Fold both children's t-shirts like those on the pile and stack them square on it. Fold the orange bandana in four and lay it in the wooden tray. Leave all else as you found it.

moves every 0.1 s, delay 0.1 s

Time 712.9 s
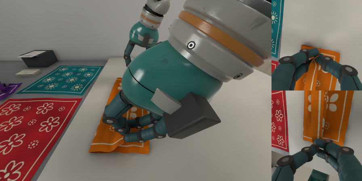C538 R498541273457589513590542507000t500496644i512502645m488505645e589460284 L501541337468592522595531508000t500505644i512496645m488495646e464453288 E500538

R509512499499499503500e513508494 L510512500501500503500
R507511499499499503500e512509494 L508511500501500503500
R507512499499500502500e511510495 L507511500501500502500
R506510500499500502500 L506509501502500502500
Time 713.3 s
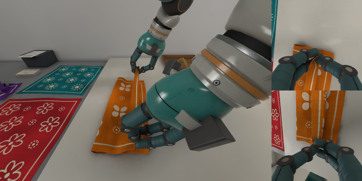C538 R502547272453587511588547507000t500496644i512502645m488505645e596465281 L505547337464590523593535508000t500505644i512496645m488495646e471460286 E500538

R505509499499500502500 L504509500501500502500
R503506499 L503506500
hold
hold
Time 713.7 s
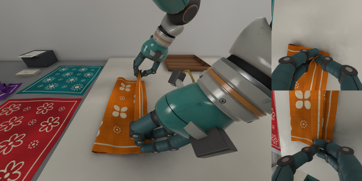C538 R504550272450586511587549507000t500496644i512502645m488505645e599468279 L507550337462589524592537509000t500505644i512496645m488495646e475464284 E500538

hold
R499501500 L499501501
R498502500499500501500 L499502501501500501500
R498503500 L498503501
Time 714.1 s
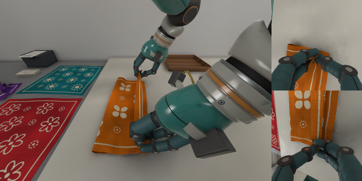C538 R504551272450586510587549507000t500496644i512502645m488505645e599468279 L507551337461589524592538509000t500505644i512496645m488495646e475465284 E500538

R498503500499499501500 L498503501501500501500
R498503499499499501500 L498504501501500501500
R498504499498500501500 L498505500501500501500
R498504499498500501500 L498505500501500501500
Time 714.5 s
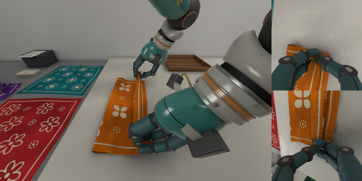C538 R504552272449585509586551507000t500496644i512502645m488505645e600470279 L507552337460588525592539509000t500505644i512496645m488495646e476466283 E500538

R498504499499499501500 L498504500502500501500
R498503500499499501500 L499503501
R498502500 L499502501
hold
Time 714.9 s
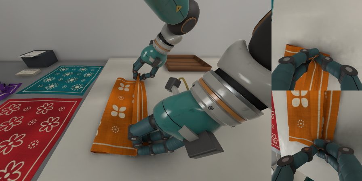C538 R503554272447585507585552507000t500496644i512502645m488505645e600471279 L506554337459587527591540510000t500505644i512496645m488495646e476467283 E500538

R499501499
hold
hold
R497499499 L497500501
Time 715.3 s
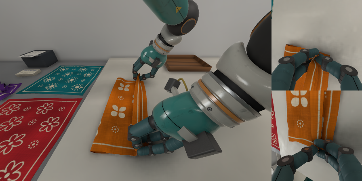C538 R503554272447585507585552507000t500496644i512502645m488505645e600471279 L506554337459587527591540510000t500505644i512496645m488495646e476467283 E500538

R495499499 L494500501
R493499500 L493499501
R491500500 L492499501
R490500500 L490499501
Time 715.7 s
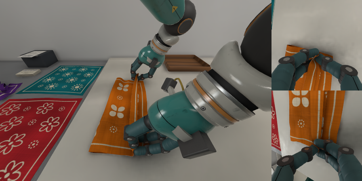C538 R501554272447585507585552507000t500496644i512502645m488505645e598472280 L504554337459587527591540510000t500505644i512496645m488495646e475466284 E500538

R490499500e489500506 L490500501
R490499500e490499505 L490499501
R491499500e491501504 L491499501
R492499500e493501503 L493498501
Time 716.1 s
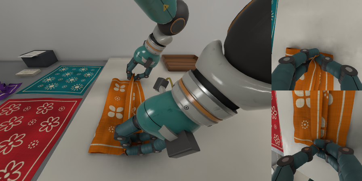C538 R497553272447585507585552507000t500496644i512502645m488505645e594472282 L500554337459587527591540510000t500505644i512496645m488495646e471464286 E500538

R494500499e494502503 L494500501
R496499500e496500502
Re498500501
hold
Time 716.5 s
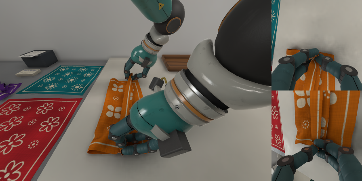C538 R495553273447585507585552507000t500496644i512502645m488505645e592473283 L498554337459587527591540510000t500505644i512496645m488495646e469463286 E500538

hold
L499499500
R498495499500501499500 L497495500499500499500
R496491499501501498500 L495490501499501497500
R495488499501501497500 L493487501498501496500
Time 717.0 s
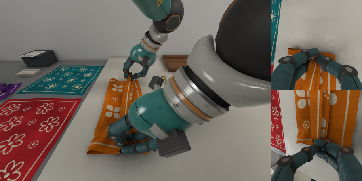C538 R494551273448585508586551506000t500496644i512502645m488505645e591472283 L497552337461588527592538509000t500505644i512496645m488495646e467460287 E500538

R494487499501501496500 L492487500498500496500
R493486499502501496500 L492486500498500495500
R493486498502501496500e483485507 L491484500497501494500
R492485498502501495500 L489483499496501494500
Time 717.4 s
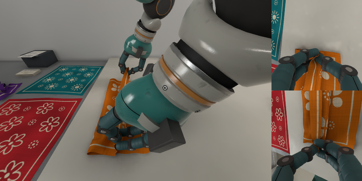C538 R492546272453588511588546506000t500496644i512502645m488505645e586467286 L494545337467591524594532507000t500505644i512496645m488495646e459453289 E500538

R491484498502501495500 L487483499497501494500
R489482499502502495500 L485482500497501494500
R488481499501502495500 L484480499497501494500
R486480500501502494500 L483479499498501494500
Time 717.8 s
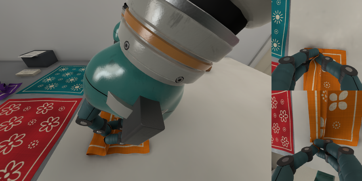C538 R488539272460590514591540505000t500496644i512502645m488505645e579461288 L489539337474595520597525504000t500505644i512496645m488495646e450447289 E500538

R485481500501502494500 L481479499498502494500e472480496
R484483499501502495500 L480483499498502494500
R484487498501502495500e472483500 L480487499498502495500
R484492499500502495500e472487500 L480493499498502495500
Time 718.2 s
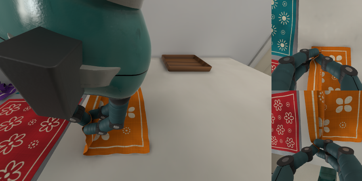C538 R482531272468593517595532503000t500496644i512502645m488505645e567453289 L481531336483597518599517501000t500505644i512496645m488495646e438439288 E500538

R484496500500502495500 L481497499498501495500
R484500499500502496500 L482501499498501496500
R484499499500502497500 L483499500498502496500
R486500499500501497500 L483500499498502496500
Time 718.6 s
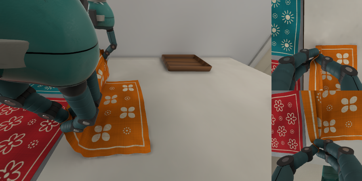C538 R474529271475595517597525499000t500496644i512502645m488505645e553449289 L472529336491598516600509498000t500505644i512496645m488495646e424438286 E500538

R487500499500501497500 L484500499499501497500
R487500499 L485500499499501497500
R488500499499501498500 L487500499
R493500499 L493500499499501499500
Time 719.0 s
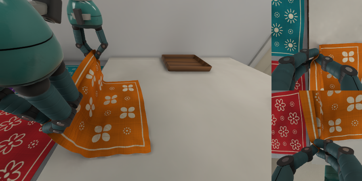C538 R469530271479596517598522498000t500496644i512502645m488505645e547449288 L466529336496599514600505496000t500505644i512496645m488495646e418438284 E500538

L498500500
hold
hold
hold
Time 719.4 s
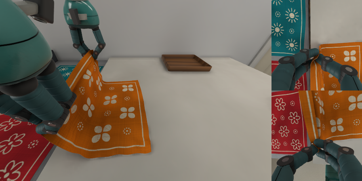C538 R468529271480596517598521498000t500496644i512502645m488505645e545449288 L465529336496599514600504495000t500505644i512496645m488495646e416438284 E500538

hold
R504502500500500501500 L503502500501500501500
R508503500500501502500 L506503501501500502500
R510504500499501503500 L508504501500500503500
R510505500499500503500 L508505500500500503500
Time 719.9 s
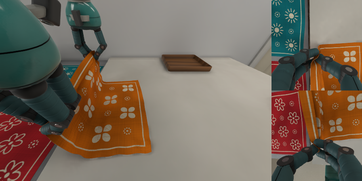C538 R470530271478596517597523497000t500496644i512502645m488505645e549450289 L466530336494599514600506495000t500505644i512496645m488495646e419439285 E500538

R511506500499500503500 L509506500501500504500
R512506500499500503500 L509506501501500504500
R513507500499500503500e518504501 L511507501501501504500
R514508500499500504500e519505501 L513509500501501505500
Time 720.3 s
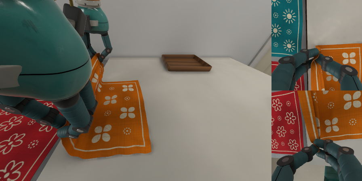C538 R474533271474595516596527497000t500496644i512502645m488505645e554453290 L470532336489598515599511495000t500505644i512496645m488495646e424440286 E500538

R515510500499500505500 L515510501501500506500
R516512500498500505500 L515512501501500507500
R517512501498500506500 L517511502502500508500
R517514501498500506500 L518513501502500508500
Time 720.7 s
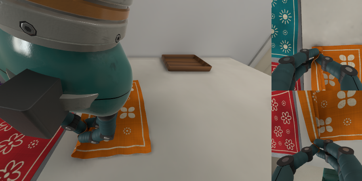C538 R481537271466593514594535496000t500496644i512502645m488505645e568458290 L476537336479596517597522495000t500505644i512496645m488495646e437444289 E500538

R517514501497500506500 L518515501502500508500
R517514501497500506500 L518514502502501507500
R517513501498500505500 L517513502502500507500
R516512500499500505500e525509493 L516512501502500507500
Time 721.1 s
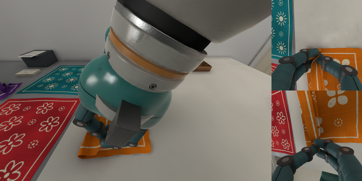C538 R488543272459590511591542495000t500496644i512503645m488505645e578464288 L483543336470593520595532495000t500505644i512496645m488495646e448449290 E500538

R514511500499500504500e522507492 L515510501502500506500
R513509500498499504500e521507492 L514509501502500505500
R513508501498499503500 L512509502501500504500
R512509500499500503500 L511510501501500504500
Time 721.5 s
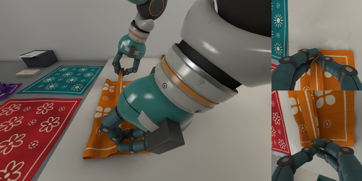C538 R495548272452587509587549495000t500496644i512503645m488505645e591469284 L490548337460589522591541497000t500505644i512496645m488495646e462458289 E500538

R510507501499500503500 L511505502502500504500
R509506500499500502500 L510506501501500503500
R509506500499500502500 L508506501501500503500
R508505499499499502500 L507505501501500503500
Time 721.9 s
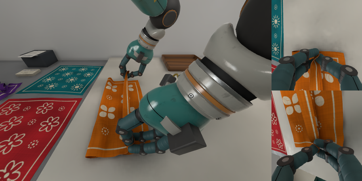C538 R499551272449586508586551494000t500496644i512503645m488505645e596470281 L494551337456587523589546497000t500505644i512496645m488495646e467462287 E500538

L505503501
R501501500
hold
hold
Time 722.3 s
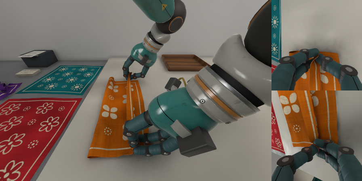C538 R501552272447585507585553495000t500496644i512503645m488505645e599471280 L497552337454585523588548498000t500505644i512496645m488495646e471465286 E500538

R502500499 L502500500
R505500499 L505500500
R506500500 L507500501
R507501500 L507501501
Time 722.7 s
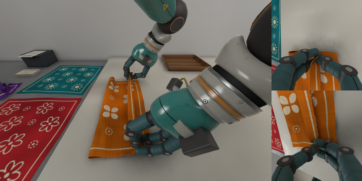C538 R503553272447585507585553494000t500496644i512503645m488505645e600471279 L498552337454585523588548498000t500505644i512496645m488495646e472465286 E500538

R507501499 L507501501
R506501500 L505500501
L503500501
hold
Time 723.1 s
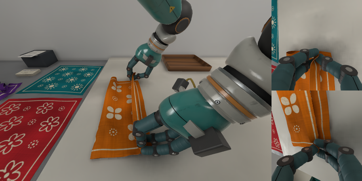C538 R506553272447585507585553495000t500496644i512503645m488505645e603470277 L501553337454585523588548498000t500505644i512496645m488495646e475467284 E500538

hold
hold
R500499499t500508496i500494497m500493497 Lt500491496i500506497m500507497
Rt500502499i500500499m500498499 L500499501t500498499i500500499m500502499
R500498500t500493501i500508501m500505501 L500498501t500506501i500493501m500495501
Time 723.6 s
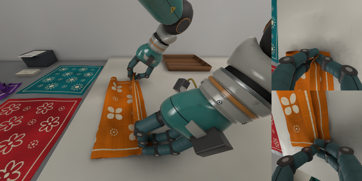C538 R506553272447585507585553495000t500496644i512503645m488505645e603470277 L501553337454585523588548498000t500506644i512496645m488495646e475468284 E500538

R500498500t500492502m500506501 L500497501t500507502i500492502m500494501
R500498500t500487502i500513502m500510501 Lt500511502i500489502m500490501
R501498501t500493501i500507501m500506501 L500499499t500507501i500494501m500494500
R501498501t500494500i500507500m500506500 L501498499t500506500i500494500m500494500
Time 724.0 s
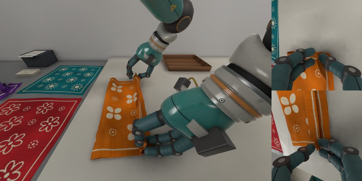C538 R506552272447585507585553494009t500486646i512512646m488512646e603470277 L501552337454585524588548498010t500514646i512487647m488488647e475467284 E500538

R501498500t500497500m500504500e501495500 L502497500
R503498500t500497500i500503500e502495499 L504498500t500503500i500497500m500497500
R504498501t500497500i500503500m500503500e504495498 L505498500i500497500m500497500
R506498500t500498500e505496497 L506499500i500498500
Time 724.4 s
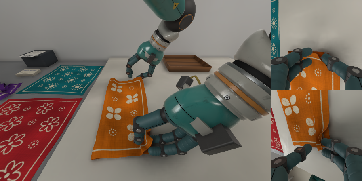C538 R507551272448585507585553494018t500482646i512517646m488517647e603468277 L502551337454585523588548498018t500518645i512483647m488483646e475467284 E500538

R507497500m500502500e506494496 L507497500t500501500i500498500m500498500
R507497501500501500500e505494496 L507497500501499499500t500501500
R507495501500502499500 L506495501502498497500
R507494501499503497500 L505494501502497494500
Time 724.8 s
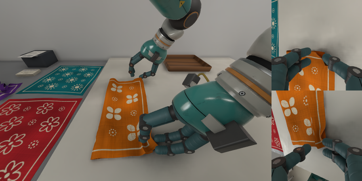C538 R510550272448585508585553493022t500480646i512519646m488519647e606465275 L505550337455586524589546500022t500520646i512481647m488481646e477467283 E500538

R507492501499504496500 L504493501502496492500
R506490501499504496500 L503491500502496492500
R507488501498505496500 L504490500503496492500
R508486501498505496500 L504487500503496492500
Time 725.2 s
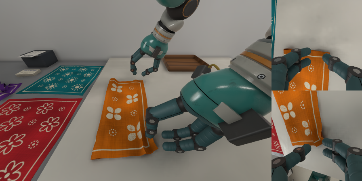C538 R513545273454588509587547486022t500480646i512519646m488519647e607460274 L507546338464590525593535507022t500520646i512481647m488481646e473461285 E500538

R509484502499504496500t500499500i500501500 L504487500502496492500t500501500m500499500
R508483502499504496500 L504485501502496492500
R508481501498505496500e502478495 L503484500503495492500e489480502
R509480502498505496500e502476494 L503482500503495491500e488478502
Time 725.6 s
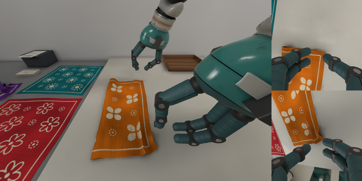C538 R517538274459591510588542479023t500479646i512520646m488519647e608452272 L509539338474593526596523514023t500521646i512481647m488480647e467453286 E500538

R509481502499504497500e503478493 L503483500502496492500
R505488501e502487495 L502490500501498495500
Re500496498
R500500500500500499500
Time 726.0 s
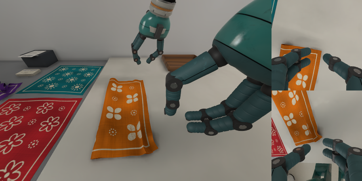C538 R520532274462592511589539475023t500479646i512520646m488519647e609445271 L510534338480594528597515518023t500521646i512481647m488480647e464448287 E500538

hold
R500500500500500500500
hold
hold
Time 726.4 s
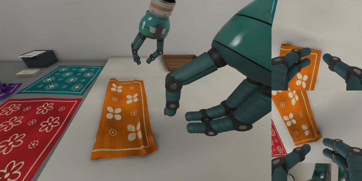C538 R520532274463592511589539475023t500479646i512520646m488519647e609445271 L510535338480594528597515518023t500521646i512481647m488480647e464448287 E500538

R500500502499504499500 L495500498500496499500
R499500505497507499500 L489499495500493497500
R498500506497508499500 L486499493500491496500
R498501506497509498500 L486499493499491496500
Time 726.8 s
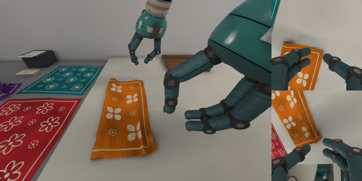C538 R520532275464593511587537468023t500479646i512520646m488519647e608445271 L507534336481595526596513525023t500521646i512481647m488480647e461446287 E500538

R498501506496510498500 L486499492499490496500
R497501507496511498500m500501500 L485499492499489496500i500499500
R496501508496512498500 L484499491499488496500
R496501509496513497500 L483499490500488495500
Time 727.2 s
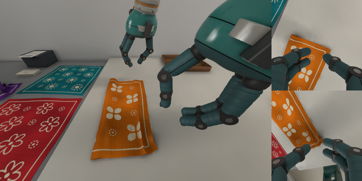C538 R519533278469594511582532453023t500479646i512520646m488520647e605446273 L501534333483596522591507540024t500521646i512480647m488480647e454443288 E500538

R496501509496513497500 L483499489500487495500
R495501510495514497500t500499500i500501500m500501500e487498508 L483499488499485494500t500501500m500499500
R495502511495515497500e486498508 L483500487499485494500
R495502512495516497500e486500508 L483500487499484494500
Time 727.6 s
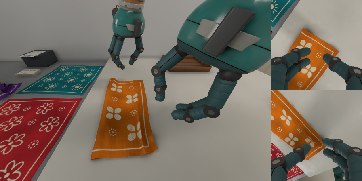C538 R517533283475596510571525434024t500479646i512520646m488520647e600446277 L493533328486597519581500559024t500521646i512480647m488480647e445438288 E500538

R493502512494516497500e486501508 L484500486499483493500
R493503512494517497500e485502508 L484501485499483493500
R493503513495517497500 L486499486499484494500
R493504512495516496500 L488501485498484495500
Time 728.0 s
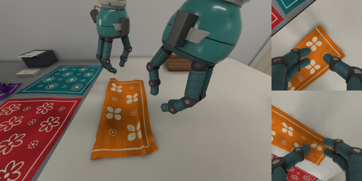C538 R514534288481598507553516416025t500478646i512521646m488521647e594446280 L486533322492599515563494577025t500522646i512480647m488479647e435435286 E500538

R493504512496516496500 L490503485496484497500
R491505513496515496500 L490504486496485497500
R491506513497514496500 L490506486496486498500
R491506512497513496500 L491507486496487498500
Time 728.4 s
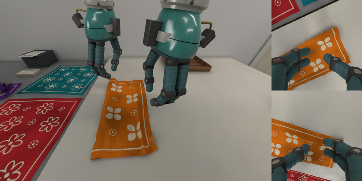C538 R511536294489599503532507406025t500478646i512521646m488521647e586448284 L481534315494599508543495590025t500522646i512480647m488479647e429433285 E500538

R491506511497513496500 L493508487496488498500
R491506511497512496500 L494508488496489498500e495500499
R492506510498511497500 L495508489497489498500
R493506509498510497500 L496507490498490498500
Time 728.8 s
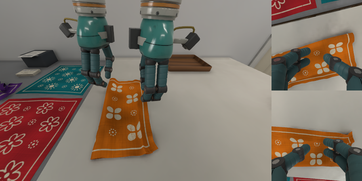C538 R507539299495600500513501401025t500478646i512521646m488521647e578450287 L478538309496600502525499597025t500522646i512480647m488479647e426434285 E500538

R493506508498509497500 L496507490497491498500
R493506508498508498500 L496507491497492498500
R493505508498508498500 L497507491498492499500
R494504507499508498500 L498507492498493499500
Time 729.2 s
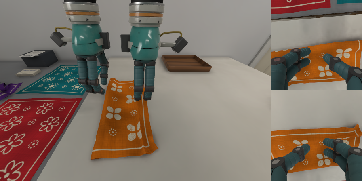C538 R504542302498600497500497400025t500478646i512521646m488521647e572453289 L477541305499600497512503599025t500522646i512480647m488479647e424435285 E500538

R496502504 L499504496499496499500
R499501501500501500500
hold
L501500500
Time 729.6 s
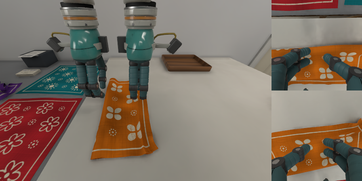C538 R503543303500600496494496400025t500478646i512521646m488521647e570454289 L476542303500600496506504600025t500522646i512480647m488479647e423436285 E500538

R500502500 L501502500500499500500
R501510501500497501500 L503509499500497499500
R501518502500493503500 L505518498499494497500
R501522502500492503500e502513501 L506522498499492496500
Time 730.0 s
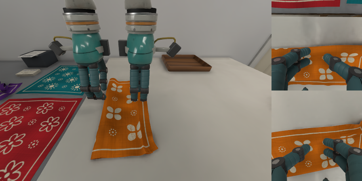C538 R503546304498600496497496400025t500478646i512521646m488521647e570455289 L477545303501600496503504600025t500522646i512480647m488479647e423437285 E500538

R501521503500493503500e501511500 L505520498500492497500
R501513501500495502500 L503511498
L501503499
L500501500
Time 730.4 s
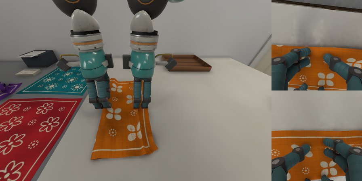C538 R503553305495600496507496400025t500478646i512521646m488521647e570461289 L479552302505600496495505600025t500522646i512480647m488479647e425442287 E500538

R500500500
hold
hold
R500501501 L500502500
R500504501 L500504499
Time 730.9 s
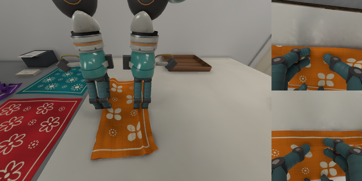C538 R504553304495600496507496400025t500478646i512521646m488521647e570461289 L479552302505600496495505600025t500522646i512480647m488479647e425442287 E500538

R500506500 L500506499
R500506501 L500506500
R500505501 L500506500
R500504501 L500505499
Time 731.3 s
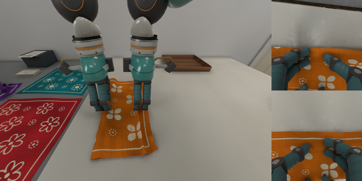C538 R504555305495600496506496400025t500478646i512521646m488521647e570462289 L479555302505600496495505600025t500522646i512480647m488479647e425444288 E500538

R500503501
hold
hold
Rt500499500m500499500 Li500501500
Rt500503499i500497499m500497499 Lt500496499i500504499m500503499
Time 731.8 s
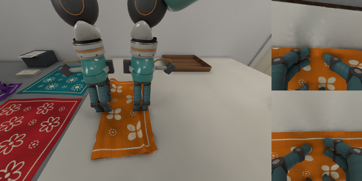C538 R504556305495600496506497400024t500480645i512521646m488521647e570463290 L479555302505600496495504600025t500522645i512480647m488479647e426444288 E500538

Rt500507498i500494498m500494498 Lt500493498i500506498m500506498
Rt500510497i500492498m500492498 Lt500491497i500507498m500507498
Rt500510497i500492498m500492498 Lt500492497i500507498m500507498
Rt500508497i500493498m500493498 L500501500t500493498i500506498m500506499
Rt500506499i500494499m500494499 Lt500494499i500506499m500505499
